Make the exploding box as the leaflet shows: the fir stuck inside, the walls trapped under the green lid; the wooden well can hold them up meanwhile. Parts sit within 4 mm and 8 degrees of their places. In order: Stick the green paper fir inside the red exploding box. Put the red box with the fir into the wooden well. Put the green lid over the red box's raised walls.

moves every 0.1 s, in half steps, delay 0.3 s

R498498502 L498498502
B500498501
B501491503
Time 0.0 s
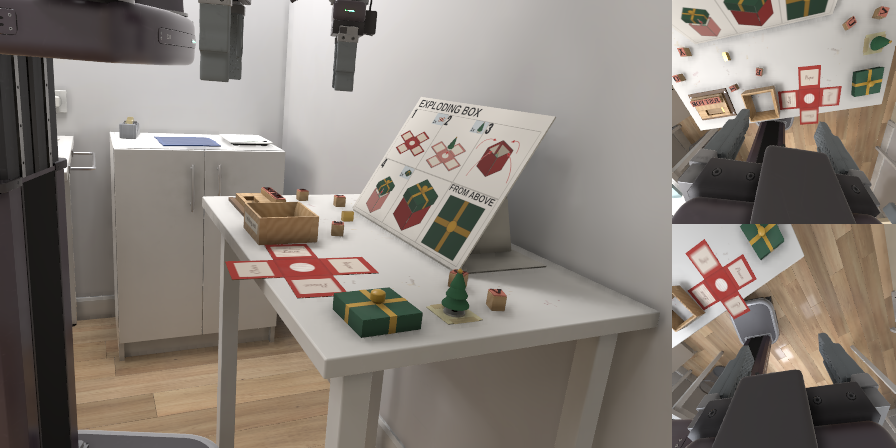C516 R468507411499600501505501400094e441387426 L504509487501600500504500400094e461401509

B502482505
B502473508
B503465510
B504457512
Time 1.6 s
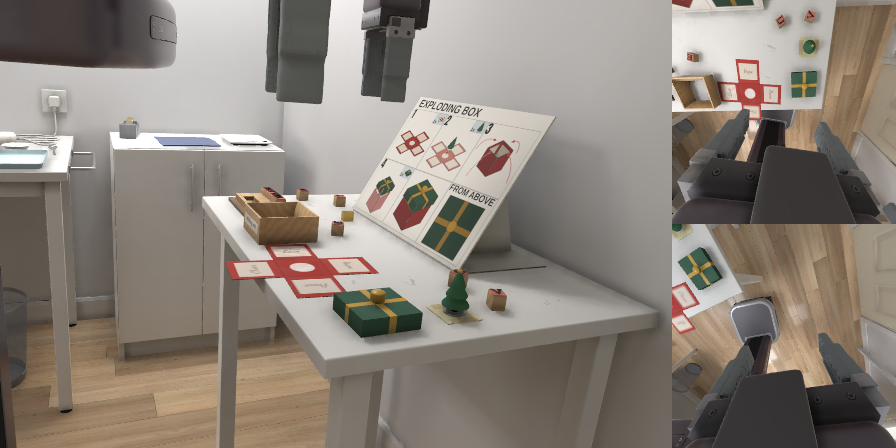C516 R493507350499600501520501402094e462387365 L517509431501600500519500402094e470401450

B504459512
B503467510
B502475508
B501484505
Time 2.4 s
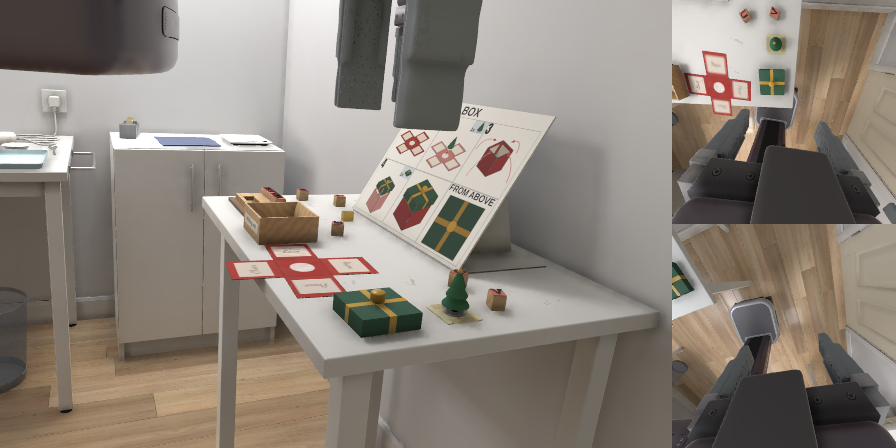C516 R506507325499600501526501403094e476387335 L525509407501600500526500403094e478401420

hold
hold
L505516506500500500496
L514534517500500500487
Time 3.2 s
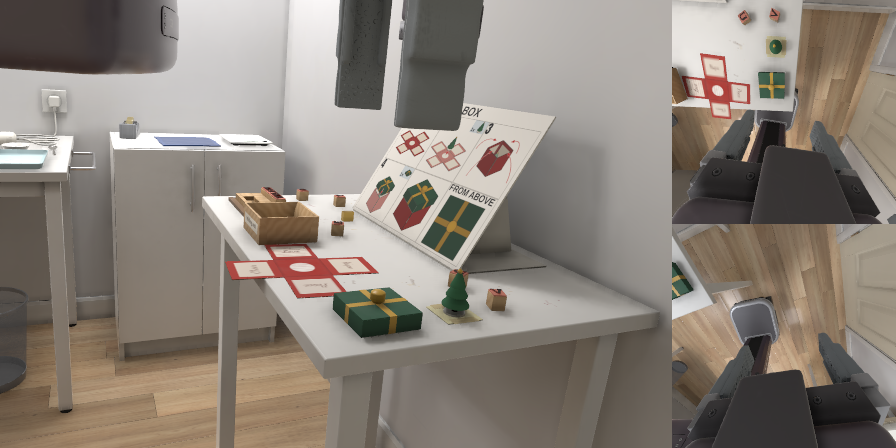C516 R506507325499600501526501403094e477387334 L528514409500600500526500403081e481404420

L538584534500500498500
L538586534500500498491
L538586534
L538582534500500498494
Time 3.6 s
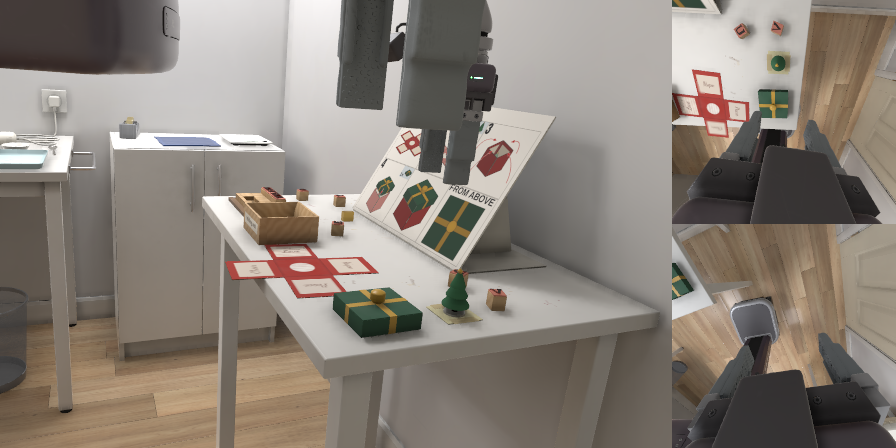C516 R507507325499600500526501403094e477387334 L536532416500600500526500403062e492418423

L534572530
L527558523
L518540516
L511524511
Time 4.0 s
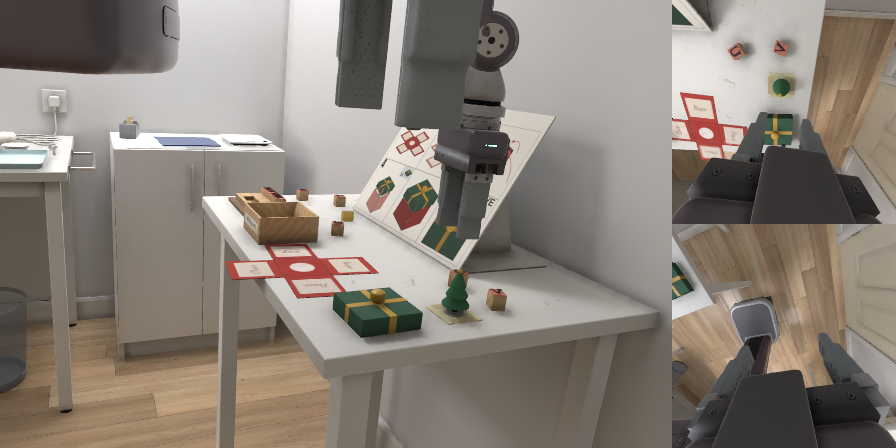C516 R506507325499600500526501403094e477387334 L545550423499600500526500403047e501436427

L505510506
L498502504500500500497
L498498502500500500497
hold
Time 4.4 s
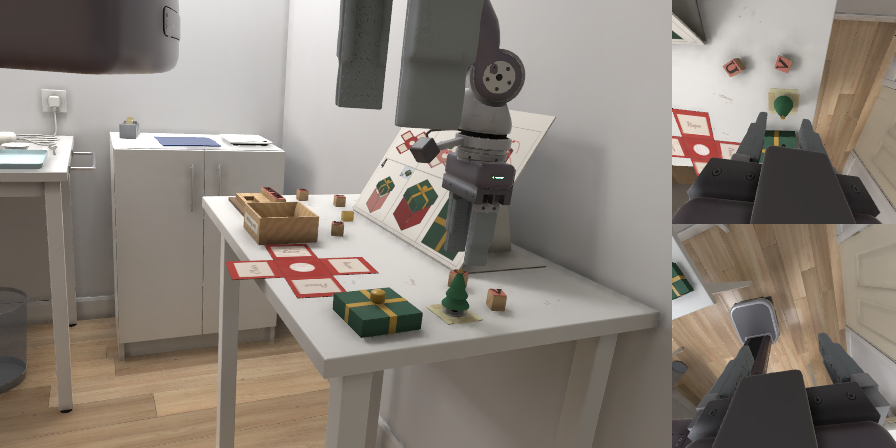C516 R506507325499600500526501403094e477387334 L549558426500600500526500403047e504447429

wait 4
L496496502
hold
hold
hold
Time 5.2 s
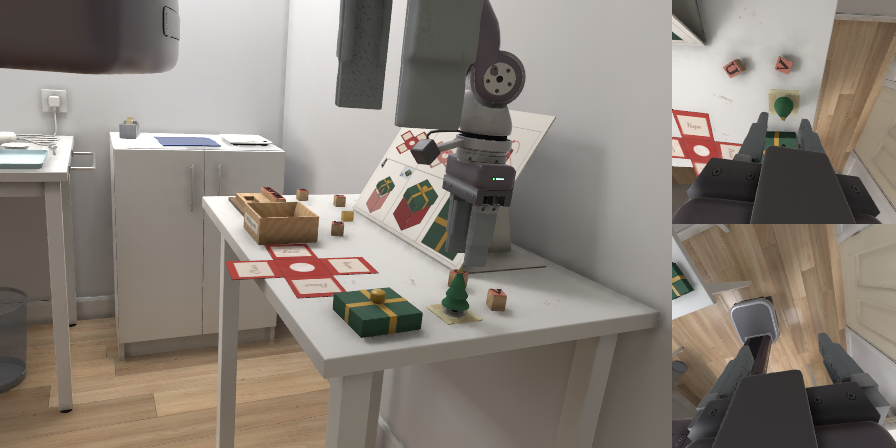C516 R506507325499600500526501403094e477387334 L549558426500600500526500403044e504448429

L496518500500500500496
L496540500
L496554502500500498496
L498558502500500498496
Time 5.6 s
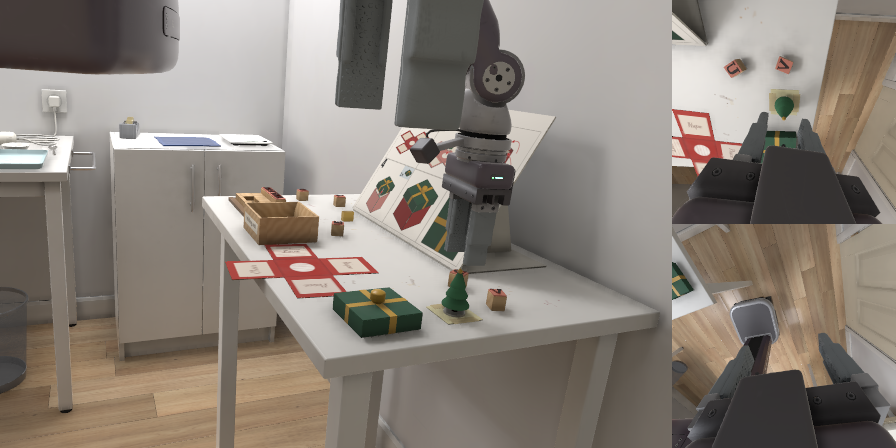C516 R506507325499600500526501403094e477387334 L549558427500600500526500403044e504448429

L498546502
L496528500
L496512500
hold
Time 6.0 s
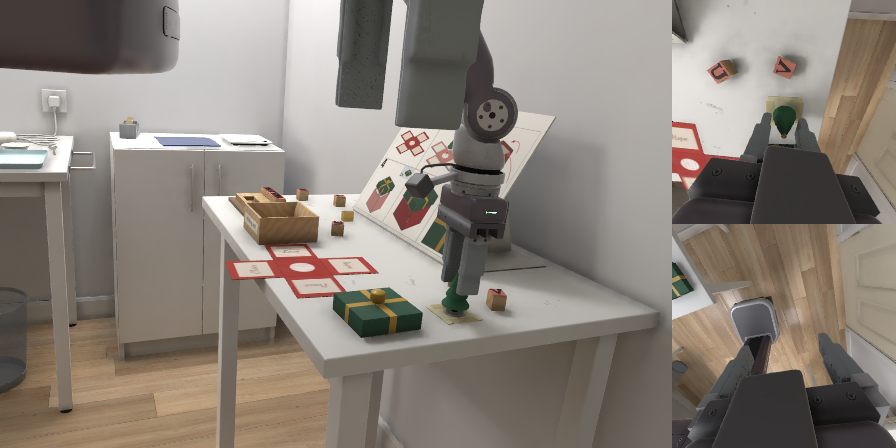C516 R506507325499600500526501403094e477387334 L548570427500600500526500403036e504457429

hold
L498498502500500500496
hold
L498498500500500500496
hold
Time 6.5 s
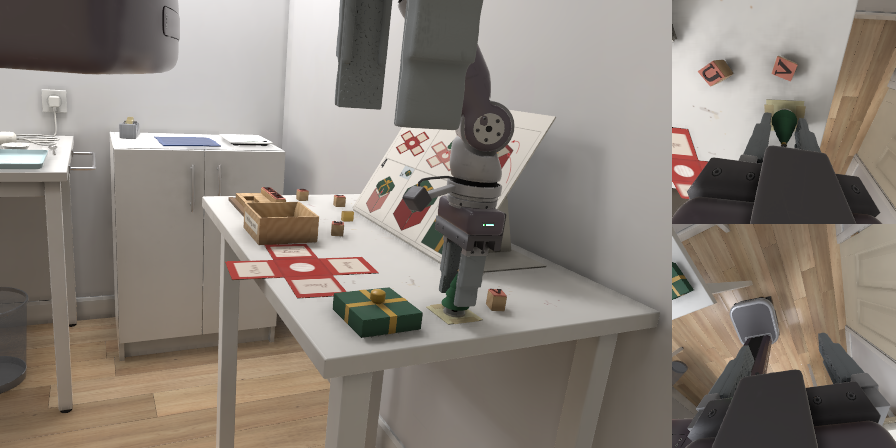C516 R506507325499600500526501403094e477387334 L548573427500600500526500403036e504461429

L498498502500500500497
hold
hold
hold
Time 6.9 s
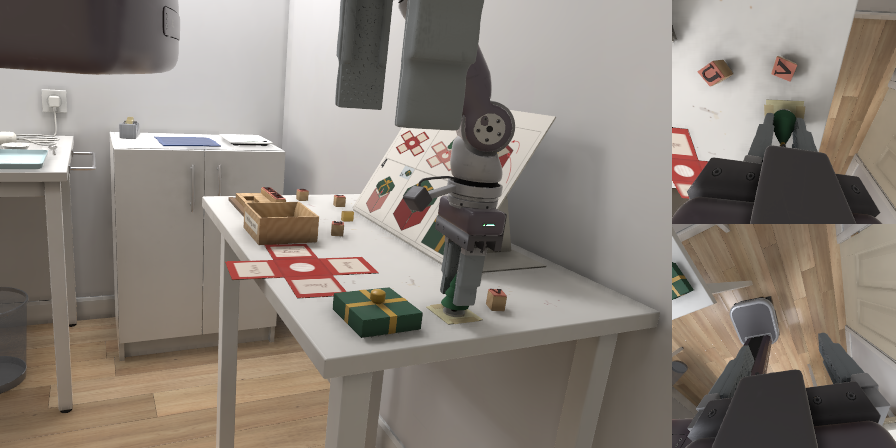C516 R506507325499600500526501403094e477387334 L548573427500600500526500403030e504461429

L498478500500500500496
L496454500
L487428508
L472418517
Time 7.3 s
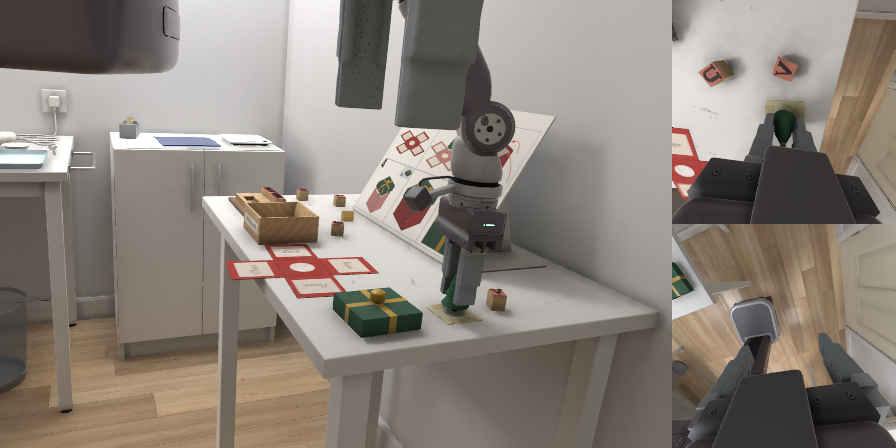C516 R506507325499600500526501403094e477387334 L548573427500600500526500403029e504461429

L448436534
L421464549
L410486557
L408496559
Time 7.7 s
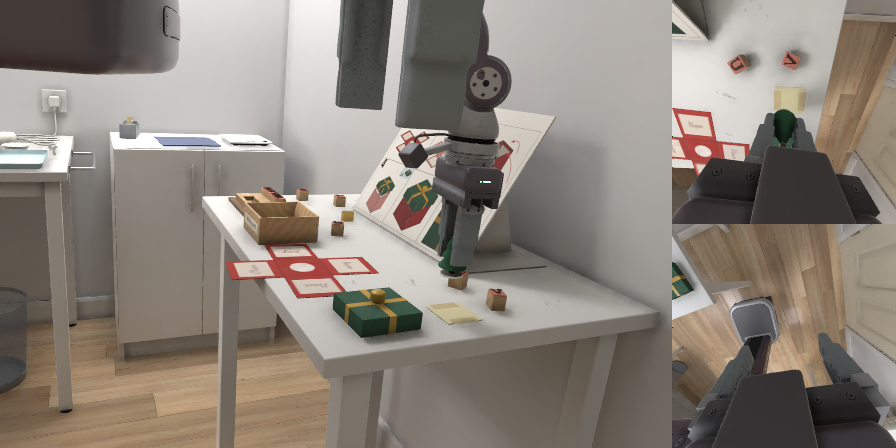C516 R506507325499600501526501403094e477387334 L544558429501600500526500403028e503447430

L406498559
L406498559
L406500559
L406502559
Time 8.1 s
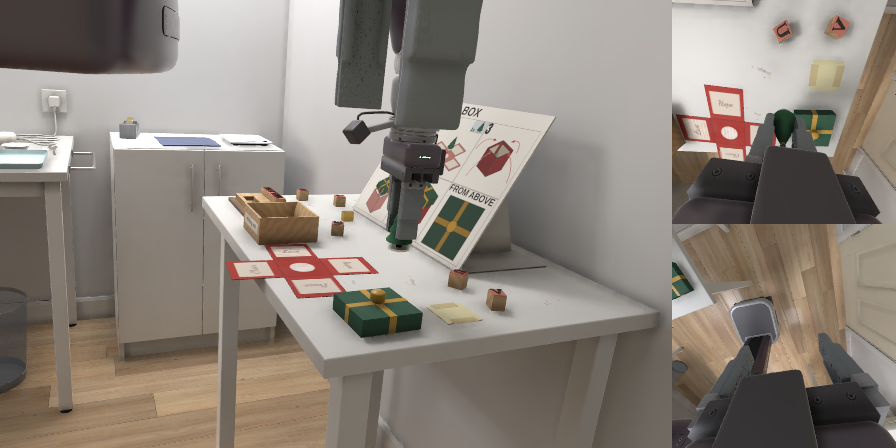C516 R506507325499600500526501403094e477387334 L526555441500600500526500403028e499435438

L408504557500500500500
Re498500500 L414510554e489502564
L434528542e498524555
L459544527e505544540
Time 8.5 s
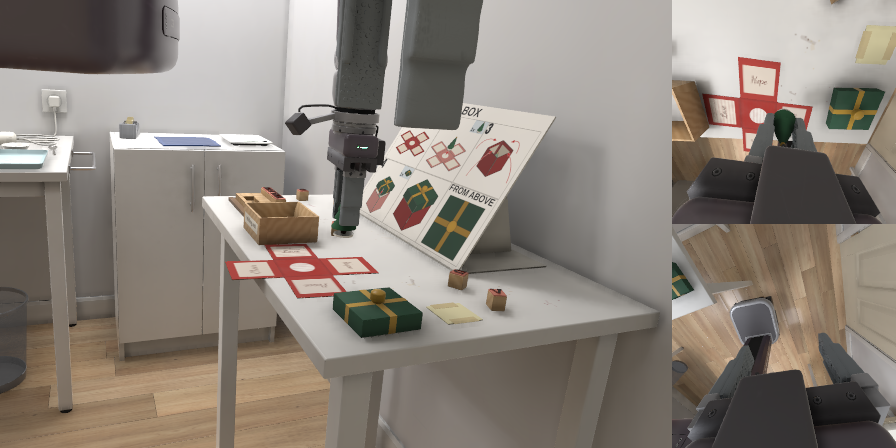C516 R506507325499600501526501403094e477387334 L506556453500600500526500403028e494430448

L479544512
L490530503
L496514500
hold
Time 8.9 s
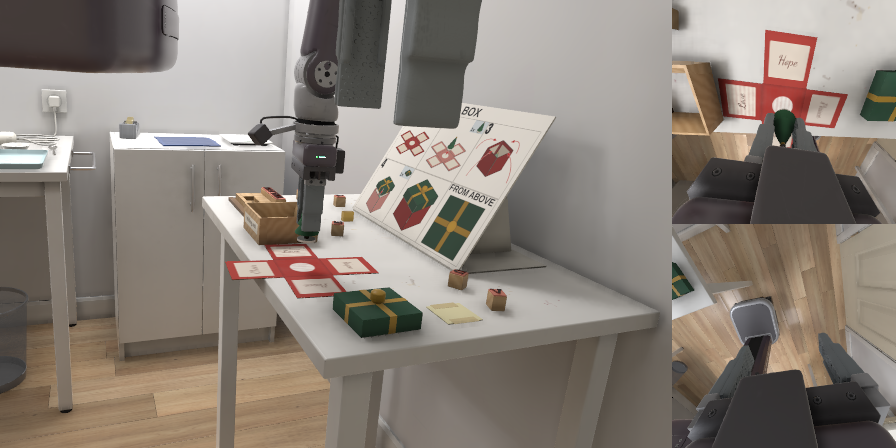C516 R506507325499600500526501403094e476387334 L494563461500600500526500403028e493435460

hold
hold
hold
hold
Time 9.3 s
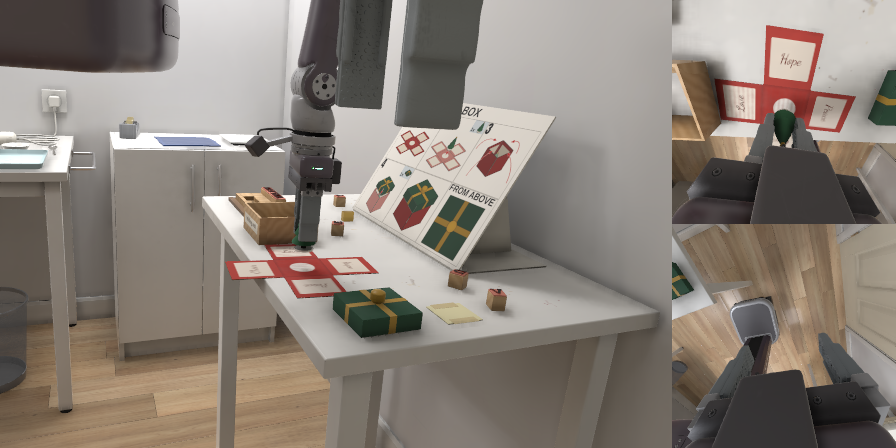C516 R506507325499600500526501403094e477387334 L493566461500600500526500403028e494439461

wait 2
L498514500
L498528498
L498530498
L500526500
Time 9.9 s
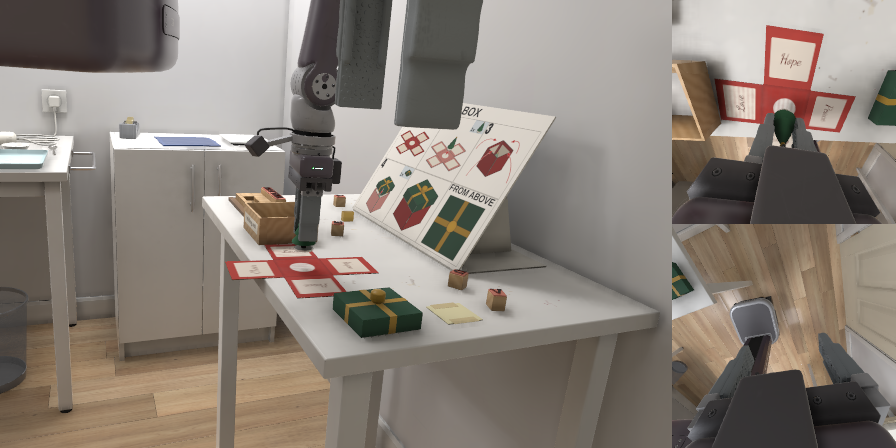C516 R506507325499600500526501403094e477387334 L493566461500600500526500403028e494439461

L500520500
L496514498
L498506500
hold
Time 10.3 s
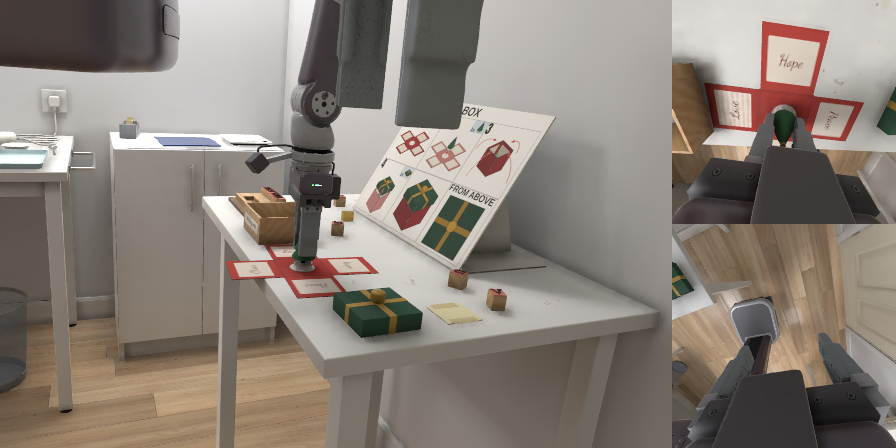C516 R506507325499600500526501403094e477387334 L494573461500600500526500403028e495445461

hold
L498486498
L498464496
L501434494
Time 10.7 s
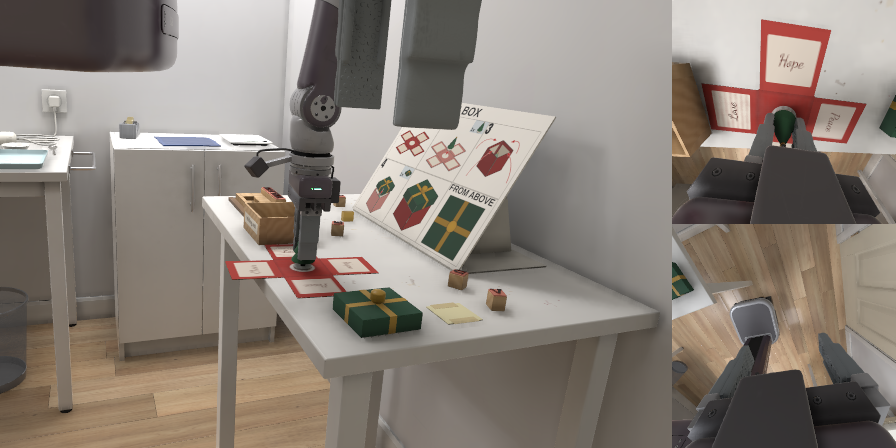C516 R506507325499600500526501403094e477387334 L494573461500600500526500403028e495447461

L500416496
L490418517500498500500
L477434543500494500500
L467468566500492502500
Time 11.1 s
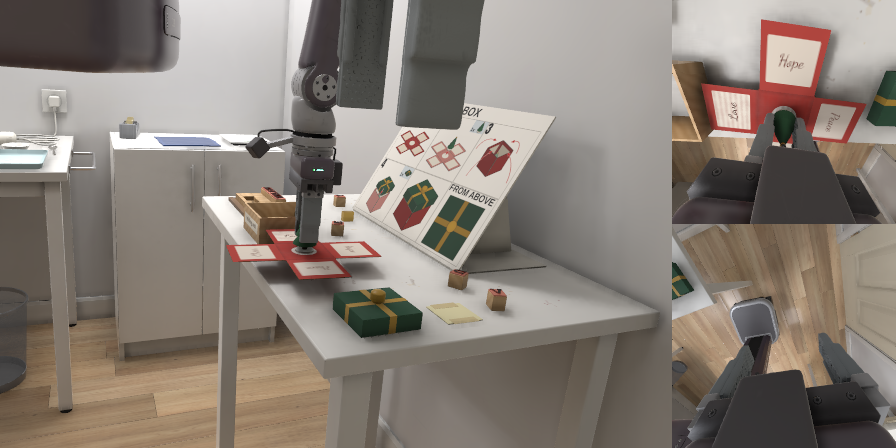C516 R506507325499600500526501403094e477387334 L494564460500600500526500403028e494439460

L463496581498492502500
L464510577500494500500
L471510562500494500500
L479506543
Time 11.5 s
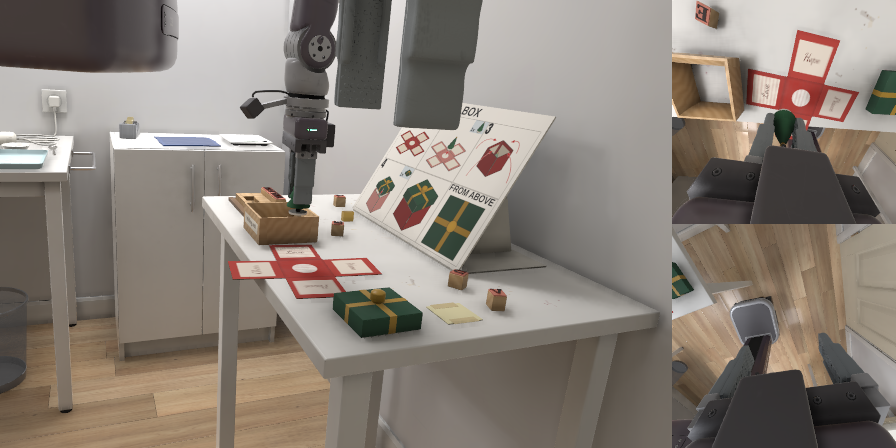C516 R506507325499600501526501403094e477387334 L489553470500600500530500405028e487426466

L485502526502498500500
L491500513502498500500
hold
hold
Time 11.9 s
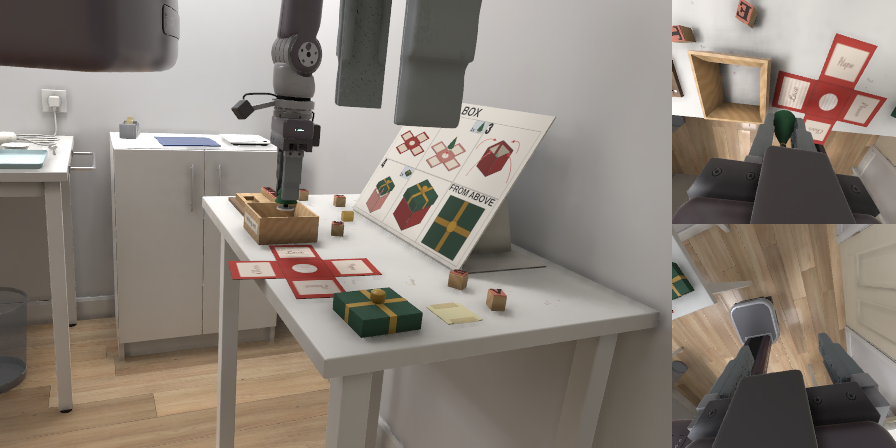C516 R506507325499600500526501403094e477387334 L483555482500600499533500406028e480428478

hold
hold
hold
L500498498
hold
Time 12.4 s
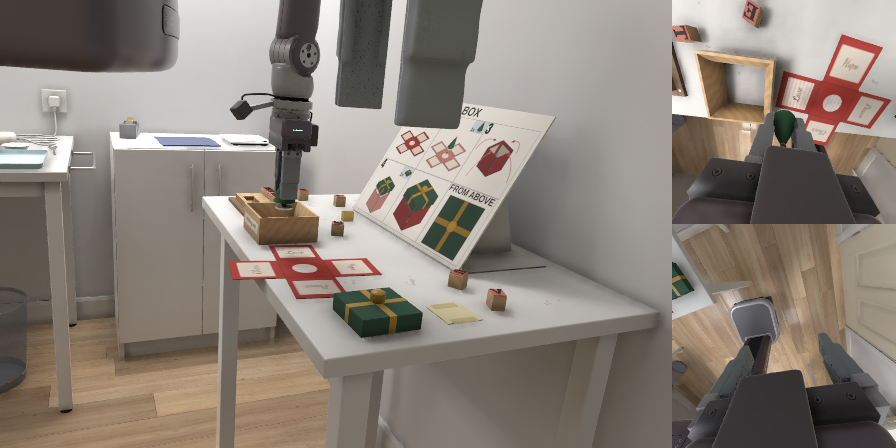C516 R506507325499600500526501403094e477387334 L483555483500600500534500406028e479428480

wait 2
L504500483
L514500464
L526502445
L532502430
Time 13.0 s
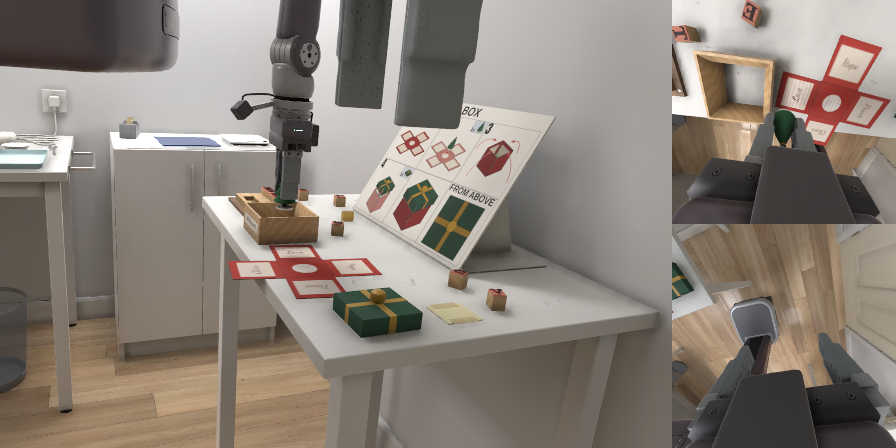C516 R506507325499600500526501403094e477387334 L483555483500600500533500406028e479428479

L536508423
L534514428
L524528447
L514540468
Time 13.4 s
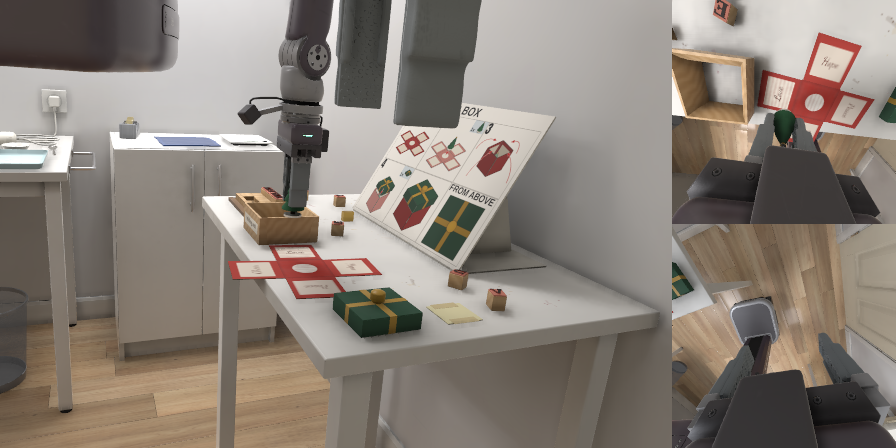C516 R506507325499600500526500403094e477387334 L488556472499600501534501406028e486429470

L504538485
L500526496
hold
L498502500
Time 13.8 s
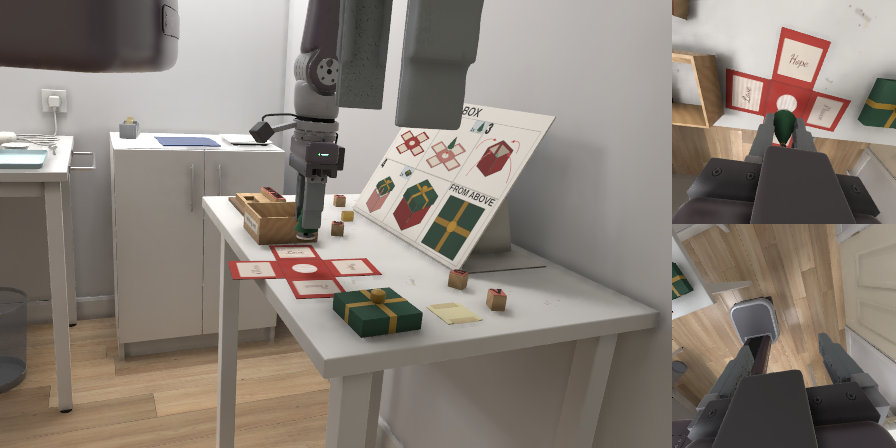C516 R506507325499600500526501403094e477387334 L494562460499600500534500406028e493435459

hold
hold
hold
hold
